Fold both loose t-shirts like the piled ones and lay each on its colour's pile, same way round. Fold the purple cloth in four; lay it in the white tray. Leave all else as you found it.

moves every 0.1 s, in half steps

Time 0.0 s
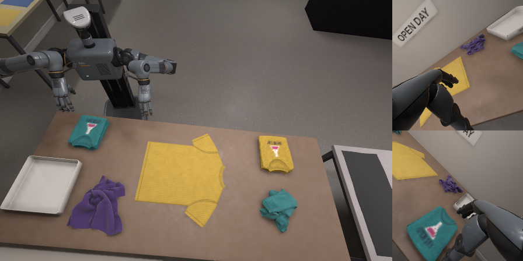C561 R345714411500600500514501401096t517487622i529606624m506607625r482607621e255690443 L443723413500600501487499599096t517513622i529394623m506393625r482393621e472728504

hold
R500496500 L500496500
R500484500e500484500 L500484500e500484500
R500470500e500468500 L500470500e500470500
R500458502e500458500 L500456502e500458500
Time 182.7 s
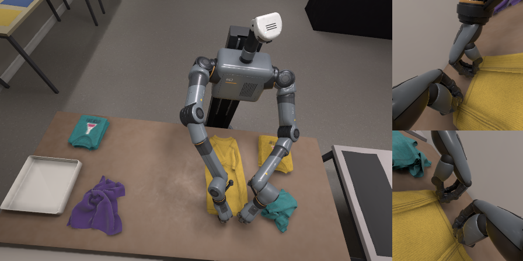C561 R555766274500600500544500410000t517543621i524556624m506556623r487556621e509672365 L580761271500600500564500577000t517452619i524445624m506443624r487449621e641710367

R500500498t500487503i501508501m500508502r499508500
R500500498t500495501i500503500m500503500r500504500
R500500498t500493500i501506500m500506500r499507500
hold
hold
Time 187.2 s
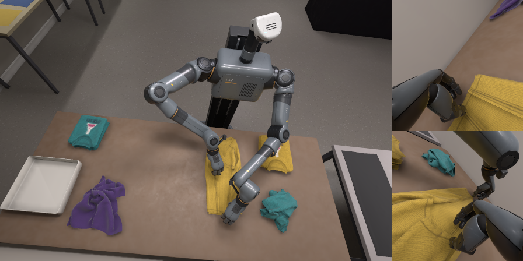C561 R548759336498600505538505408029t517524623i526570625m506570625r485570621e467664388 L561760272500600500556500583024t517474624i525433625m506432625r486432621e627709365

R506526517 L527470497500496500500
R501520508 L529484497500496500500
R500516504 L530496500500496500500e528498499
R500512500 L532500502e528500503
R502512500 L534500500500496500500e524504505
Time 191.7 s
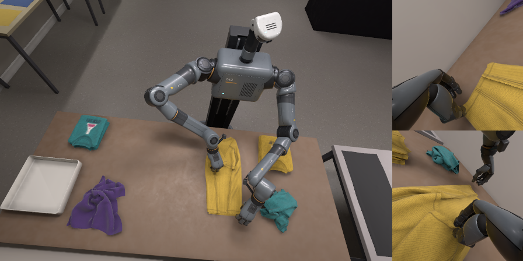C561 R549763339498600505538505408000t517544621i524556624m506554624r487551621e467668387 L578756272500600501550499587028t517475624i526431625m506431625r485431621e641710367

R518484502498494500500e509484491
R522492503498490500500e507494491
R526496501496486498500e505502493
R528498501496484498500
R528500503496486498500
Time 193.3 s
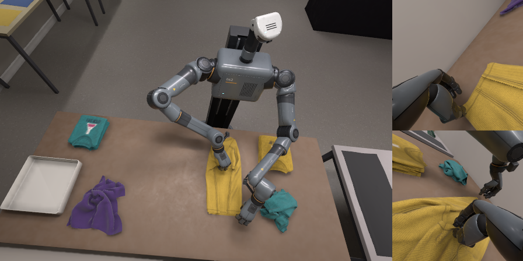C561 R559761340500600501552500415000t517544621i524556624m506554624r487551621e470668384 L578756272500600501550499587028t517475624i526431625m506431625r485431621e641710367

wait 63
R508500503500498500500
R515500506
R523500509498496500500
R525504511
R521508509500496500500
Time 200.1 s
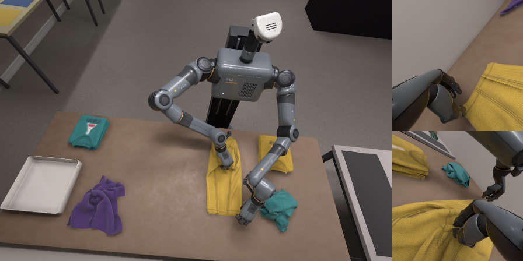C561 R563761342500600500554500416000t517544621i524556624m506554624r487551621e472670382 L578756272500600501550499587028t517475624i526431625m506431625r485431621e641710367

R516512504i499484494
R510512501t503514494i499488495m500496498r500502500
R504510500t501501500i500497499m500501500r499506500
R502504500t500491502i500503500m500505501r499507500
R502500500t500490502i500503500m500505501r499507500
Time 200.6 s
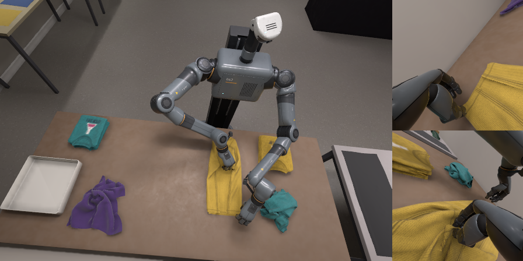C561 R566764342500600500555500416000t516541622i524556624m506556624r487556621e474672381 L578756272500600501550499587028t517475624i526431625m506431625r485431621e641710367

Rt501486502i501508500m500508501r499508500
R502498498t500493501i501506500m500505500
Ri500503500
Rt500498500i500502500m500502500r500503500
Rt500498500i500503500m500503500r500503500
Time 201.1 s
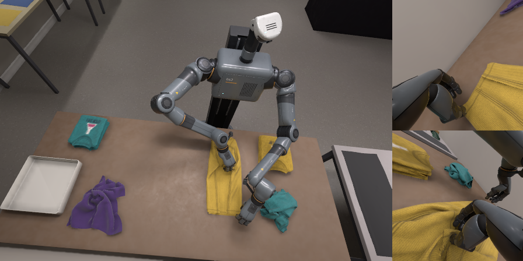C561 R566764342500600500555500417019t517529623i525564624m506565624r486565621e474672380 L578756272500600501550499587028t517475624i526431625m506431625r485431621e641710367

Rt500498500
R500496498t500496500i500504500m500504500r500503500
R500490496500502500500r500503500e505488495
R499468490500504500500t500497500e500470498
R496448481500506500500i500501500m500501500r500502500e498456502
R492450469500508500500m500501500
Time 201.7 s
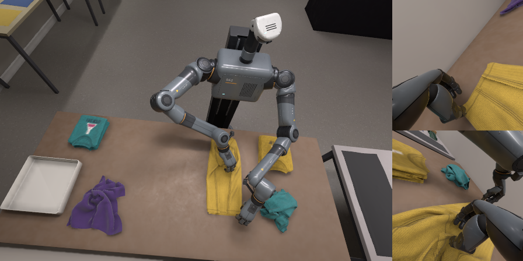C561 R566757339500600500553500415027t517525623i525568624m506568624r485569621e474667380 L578756272500600501550499587028t517475624i526431625m506431625r485431621e641710367

R484470462500508500500
R474484447500508500500
R464490429500508500500t500499500i500501500
R457492416500508500500e504480498
R452494410500508500500e509480495
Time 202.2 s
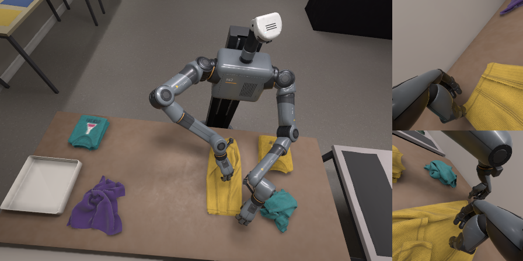C561 R558753324500600501546500411028t517524623i526569624m506569625r485569621e474661381 L578756272500600501550499587028t517475624i526431625m506431625r485431621e641710367

R451494406500508500500e513484491
R451494404498508500500e518490488
R456496408498508500500e526490483
R462498415500508500500e531496479
R469500422500508500500e533498480
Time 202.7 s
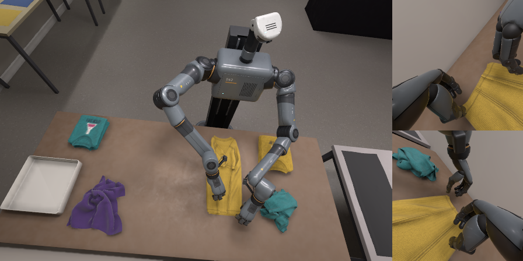C561 R545752299501600501540501408029t517524623i526569624m506569625r485570621e480658377 L578756272500600501550499587028t517475624i526431625m506431625r485431621e641710367

R476504429498506502500e537500478
R482508433498504502500
R483514438498504500500
R486514450
R492510467
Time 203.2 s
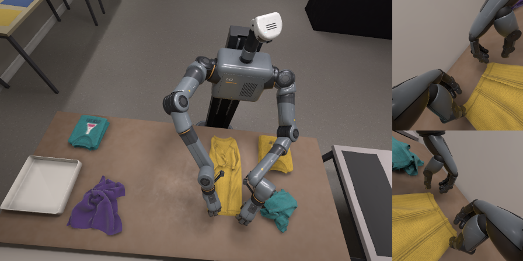C561 R540755282501600501536500407029t517524623i526570624m506569625r485570621e491659370 L578756272500600501550499587028t517475624i526431625m506431625r485431621e641710367

R496504483500502502500
hold
hold
hold
R503510494500502500500 L498508502500498498500r500499500
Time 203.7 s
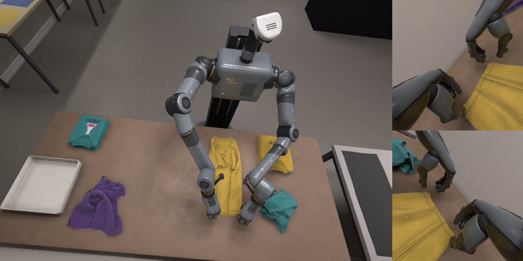C561 R539755280500600501535501406029t517524623i526570624m506569625r485570621e493660370 L578756272500600501550499587028t517475624i526431625m506431625r485431621e641710367

R505520489502504500500m500501500r500501500 L494518501502496498500t500501500i500499500m500499500
R510530485506506503500 L492528501506494497500
R510534483508508503500 L492532501506492497500
R507534489 L494532501504494496500
R502528496 L498528502
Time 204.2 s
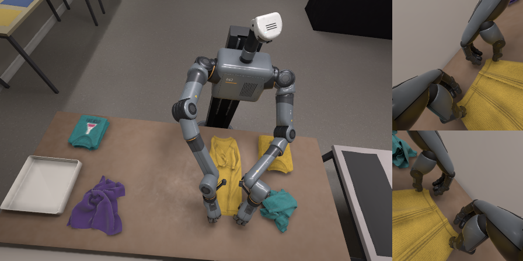C561 R541763276499600505531505405029t517524623i526570624m506570625r485570621e500667367 L576763272502600505545495589030t517476624i526430625m506430625r485430621e636711367

R500522498e513514495 L498522502
R500520500 L500522502500500500500
R502514500 L500516500
R500510500 L500512500
Rt500499500
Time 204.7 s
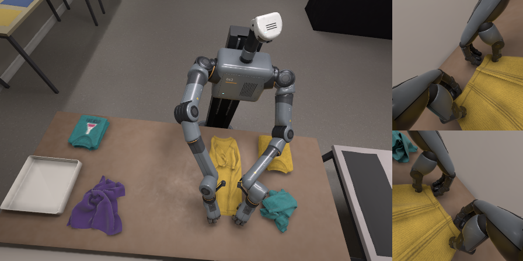C561 R541768276499600505531505405029t517524623i526570624m506570625r485570621e502670366 L576767272503600505545495589030t517477624i526430625m506430625r485430621e634712367

hold
hold
R500504498
R500506500t500501500i500499500m500498500r500498500 L502506500t501499500i500501500r500502500
R500506502t501506500i500498500r501494500 L502506502t501498500i500502500m500502500r500501500
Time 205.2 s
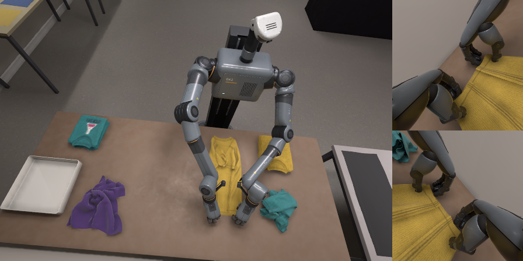C561 R541768276499600505531505405029t516524623i526569624m506570625r485570621e502670366 L576767272503600505545495589030t516476624i526430625m506430625r485431621e634712367

R498506504t501513497i500494499m500496499 L504506504t500496500i500503500m500503500r500503500
R498506504t502522494i499488497m500494498r500496500 L504506504t501495499i500503499m500502499r500505500
R498506502t503524492i499487496m500492498r500497500 L504506504t501487497i499508498m500504499r501506500
R498504502i499490497r500497500 Lt502479494i499512497m500506498
R498502504t501509497m500495499r500496500 L504504504t502477492i499512496m500506498
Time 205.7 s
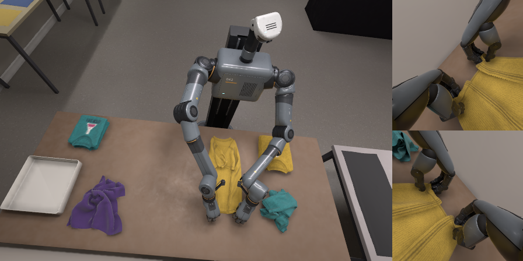C561 R541769278499600505531505405001t518543619i525559622m506562623r486563621e501670366 L577767273503600505545494589010t517464621i525439623m506435624r486437621e636712368

R498500504t501507498 Lt502482493i499510496m500506498r500502500
R497500506i499493499r500497500 L504502504i499509497m500505499r500503500
R497502506m500496500r500497500 L504502504
R497502506t501509497i499491498m500495499 L504502504t502487495i499511497m500505499r500503500
R497502506502500500500i499491497r500497500 L504502504t502486494i499512496m500505498
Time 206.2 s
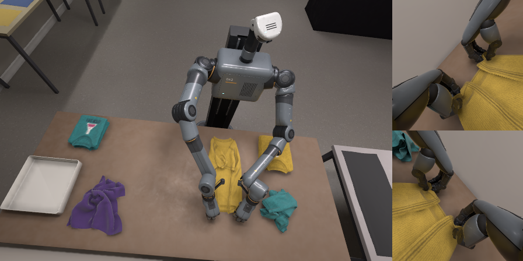C561 R541768279499600505531505405000t518543620i525559623m506560623r486558621e500669367 L577768275503600505545495589001t518457619i525441623m506439623r486441621e637713369

R498502504t501512495i499490496m500495498 L504502504t502485494m500506499r500502500
R498502504t501513495i499489496m500494498 L504502504i499513495r500502500
R497502506t502515494i499488496 L504502504t502484493m500506498
Rt502516493i499487496m500493498r500499500 L504502504i499514495m500507498r500502500
R498504504t502517492i499486495
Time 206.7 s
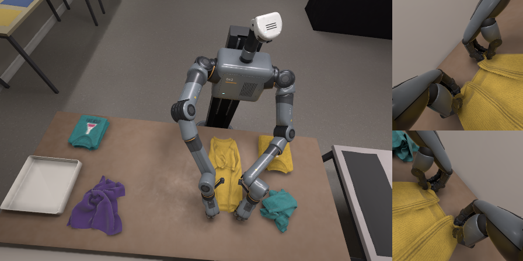C561 R540768280499600505531505405000t518543620i525559624m506559624r487556621e499668367 L578768276503600505545495589000t518457620i525440624m506440624r487443621e639714369

Rm500492497r500498500 L502502502t502483493i499515495
Rt502517493 Lr500501500
Rt502516493i499487495m500493497 Lm500507497r500501500
Rt502517493i499486495 Lt502482492i499516494r500502500
Rt502518492i499485495m500492497r500499500
Ri499485494
Rt502519491i499484494m500491497 Lt502481491m500508497
Rm500491496r500499500
hold
Rt502520491m500491496 Li499517494
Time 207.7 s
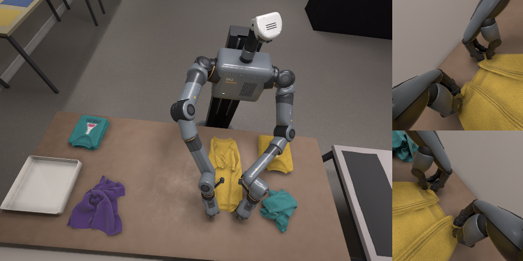C561 R540768280499600505531505405000t518543621i525558625m506558625r487553621e498668367 L578767276503600505545495589000t518457621i525441625m506441624r487446621e639714369

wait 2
Ri499484493 Lt503480491m500508497r500501500
Rr500499500
Li499517493
R498504502 Lr500501500
R500496502498500500500 L502496500498500500500m500508496
R500486502496500500500 L502486502496500502500
R499472506494500499500 L503474508494500501500
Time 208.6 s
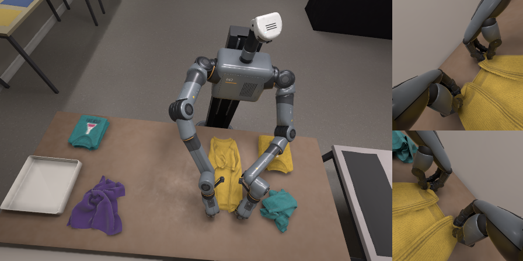C561 R540766281499600503531503405000t518544621i525558624m506559625r487552621e496668368 L578766276502600503545497589000t518457621i525441625m506442624r487448621e640715370

R501460510492498499500 L503462512492502501500
R501456512490498499500 L502456518490502503500
R500454514490498499500e464478518 L504456521490502503500
R500454518490498499500 L503454523492502503500
R499452522490498501500 L503452525492500501500e533498512
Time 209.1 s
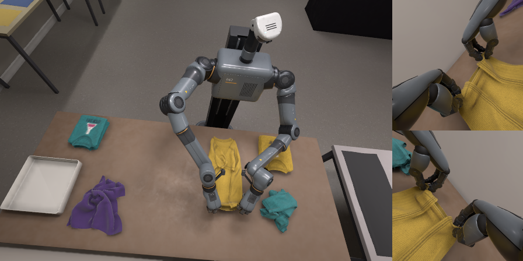C561 R541754284499600494532494405000t518544621i525558624m506559625r487552621e486663372 L578754281499600494547506588000t518457621i525441625m506442624r487448621e648717374

R500450530490498501500 L504448531490500501500
R502446536490500501500 L504446539490502501500
R503446545492500501500 L505442543490502501500
R502446549492498501500 L507444547490500499500
R502448551492498501500m500490496 L504448549492500499500
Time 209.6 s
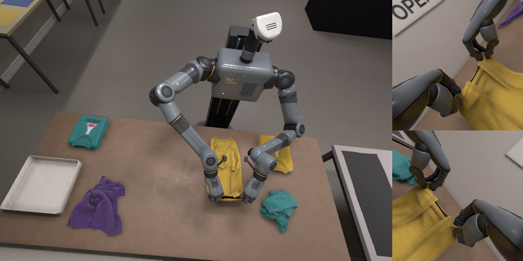C561 R541739295499599484533486407000t518544621i525558624m506559625r487552621e475657381 L579739292499599484547515587000t518457621i525441625m506442624r487448621e657717378

R502454553490498501500e466476536 L504452551492502499500
R504460555490498501500 L506458553490502501500
R504466555492500501500 L506462553490502501500
R503468557494500501500 L506466555492500499500
R503472557494498501500 L505470557492500499500
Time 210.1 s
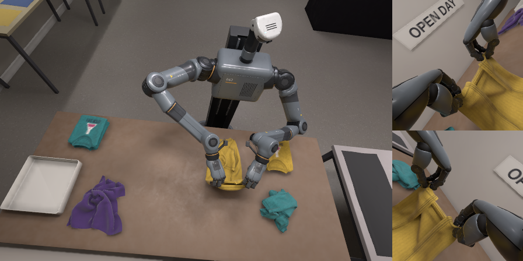C561 R542729309498597475534478409000t518544621i525558624m506558625r487552621e466653391 L581729306498597475548523585000t518457621i525441625m506442624r487448621e664719384

R503474559492498501500 L505474559492502499500
R503476563492500501500 L505474561492502499500
R504478565492500501500e478492534 L506476565492500501500e525502527
R504482565492498501500e480492532 L506480565492500501500e525502529
R504486555494498501500 L506486555494502499500
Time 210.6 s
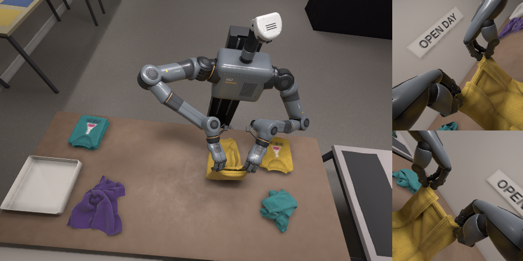C561 R544723324498595468535471411000t518544621i525558624m506558625r487552621e460652400 L582723322497595468549529582000t518457621i525441625m506442624r487448621e671721392

R501494540496500502500 L504492539496500500500
R500498520 L502498520
hold
hold
L500500498
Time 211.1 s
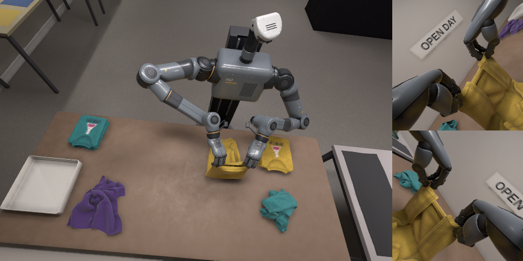C561 R544722330497594466535469412000t518544621i525558624m506558625r487552621e458652403 L582722327497594466549531582000t518457621i525441625m506442624r487448621e672722395

hold
hold
R500502500
Re500496498 Le502494504
Re500494496 Le503490508
Re500492496 L500502500e503486510
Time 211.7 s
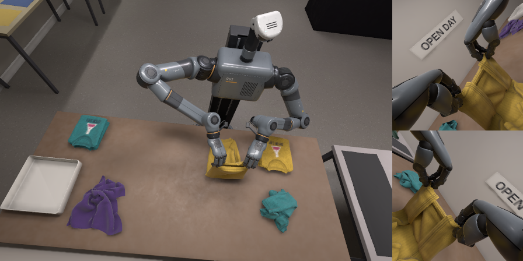C561 R544722329497594466535469412000t518544621i525558624m506558625r487552621e459652402 L582722327497594466549531582000t518457621i525441625m506442624r487448621e672720395

Re501490494 Le505484513
R498502500e501486492 Le504478515
Re501486490 Le504474519
Re503486490 Le504472519
Re503484488 Le504470519
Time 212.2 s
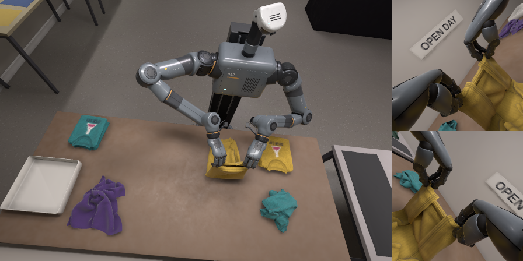C561 R544722330497594466535469412000t518544621i525558624m506558625r487552621e459648399 L582722327497594466549531582000t518457621i525441625m506442624r487448621e673714399

Re503482488 Le502470520
Re503482488 Le502468520
Re503484488 L500500498e502468518
Re503484490 Le500468518
Re505484491 Le500468518
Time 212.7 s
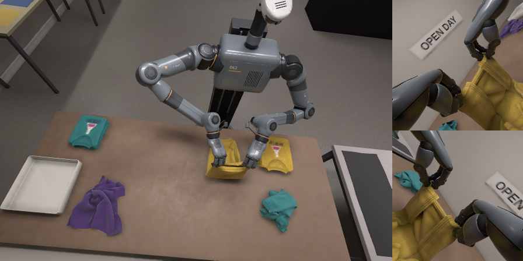C561 R544722330497594466535469412000t518544621i525558624m506558625r487552621e460644396 L582722327497594466549531581000t518457621i525441625m506442624r487448621e673706404

Re505484491 Le500468518
Re505484491 L502498500e498466516
Re505484491 Le498466516
Re505484493 L500500500e496468516
Re505486493 Le496470514
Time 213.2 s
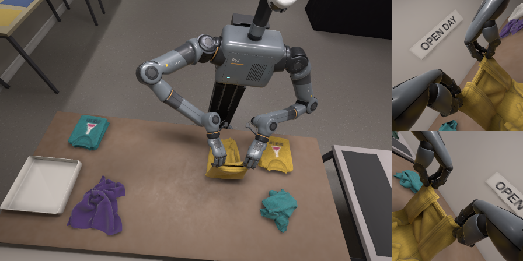C561 R544722330497594466535469412000t518544621i525558624m506558625r487552621e462640393 L582722327497594466549531581000t518457621i525441625m506442624r487448621e673697408

R498500500e505488495 Le497474510
Re502490496 Le497480508
Re502492498 Le497486506
L502498500
Re500496500 Le500494502
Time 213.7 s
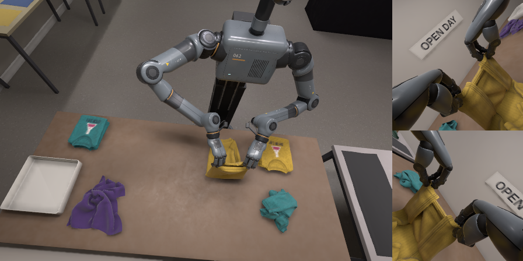C561 R544722330497594466535469412000t518544621i525558624m506558625r487552621e463637392 L582722327497594466549531581000t518457621i525441625m506442624r487448621e672692410

hold
L500498500
hold
R500498500
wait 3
R500500514 L502500514
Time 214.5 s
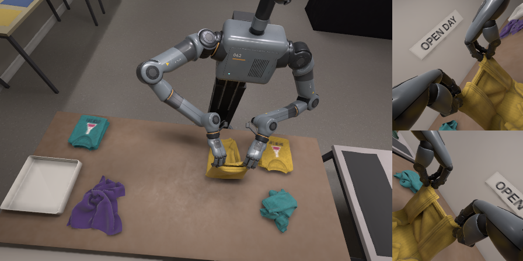C561 R544722330497594466535469412000t518544621i525558624m506558625r487552621e463637392 L582722327497594466549531581000t518457621i525441625m506442624r487448621e672692410

R502502532498500500500 L502504530498500500500
R502508551496500502500 L505508547496498500500
R503512561496500502500e492518513 L505510559494498499500
R504516565496500500500e495520511 L505514563
R505520563496500500500e497524510 L503518561496500502500
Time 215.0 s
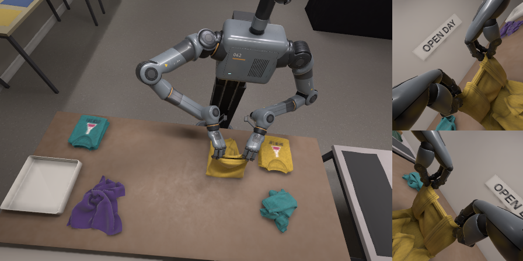C561 R545723341497593463536467413000t518544621i525558624m506558625r487552621e461641395 L583724338497593463549533581000t518457621i525441625m506442624r487448621e674693422

R503524559496500502500e497528510 L505522557494500501500
R503524557496500502500e499528508 L506526555494498499500
R503526557 L504528555
R504530555498500500500 L504530553498500500500e507492545
R504536553 L504534551e507492541
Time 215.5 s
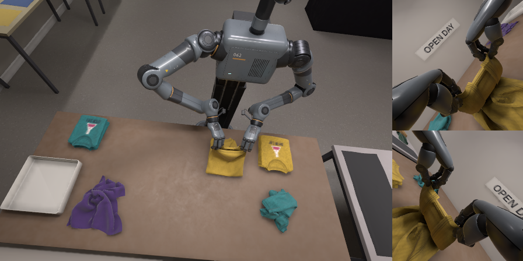C561 R546731358497592460535463414000t518544621i525558624m506558625r487552621e461650398 L584731355497591459549537579000t518457621i525441625m506442624r487448621e676692437

R504542551 L504542549e503492543
R502546549 L504548549e499492542
R501548546 L505548547e498492538
R501548542 L503548541500498500500e496496530
R502546538 L502546534
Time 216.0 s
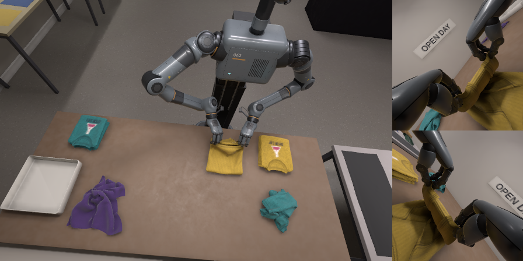C561 R547742370497591460535463414000t518544621i525558624m506558625r487552621e464661400 L585742367497591459549537579000t518457621i525441625m506442624r487448621e676690447

R502544532 L502544530
R501542528 L503542527
R501540524e514526504 L503540525
R499538522e516524502 L503538523
R500536520 L502538518
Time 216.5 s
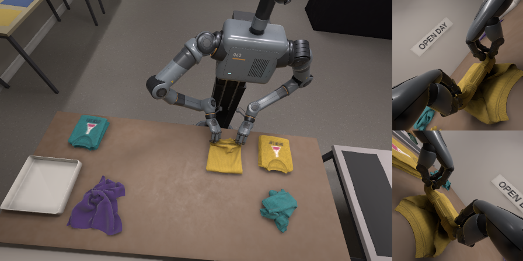C561 R548754378497591460535463414000t518544621i525558624m506558625r487552621e468669402 L586754375497591459548537579000t518457621i525441625m506442624r487448621e675690451

R500536516 L502536514
R501530510 L501528508
R501520506 L502520504
hold
R498502502
